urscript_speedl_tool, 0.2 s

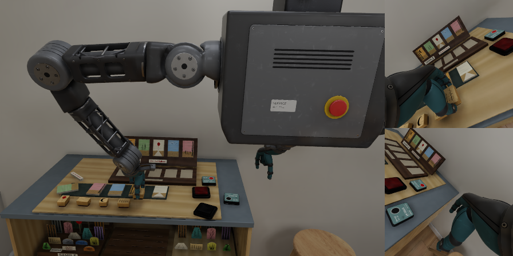R 307 529 1003, 0 100 -1, -30 1 95, 53, tips 15 0 124, 15 93 125, 6 44 74, -10 40 66. L -195 578 905, 0 100 1, 5 1 -100, 40, tips 14 -19 124, 25 -74 125, 6 -74 125, -10 -44 56. Base. Camera 652, 1 33 95, 100 -2 0

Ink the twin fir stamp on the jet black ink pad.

speedl(in_tool([0.000, 0.000, 0.000, 0.00, 0.00, 0.00]), a=5) # right
rq_move(113) # right
set_thumb([0.000, 0.000, 0.000]) # right
set_index([0.000, 0.000, 0.000]) # right
set_middle([0.000, 0.000, 0.000]) # right
set_ring([0.000, 0.000, 0.000]) # right
speedl(in_tool([0.067, 0.019, 0.057, 0.01, -0.03, 0.40]), a=5) # left
rq_move(189) # left
set_thumb([0.000, 0.000, 0.000]) # left
set_index([0.000, 0.000, 0.000]) # left
set_middle([0.000, 0.000, 0.000]) # left
set_ring([0.000, 0.000, 0.000]) # left
set_base([0.000, 0.000, 0.00])
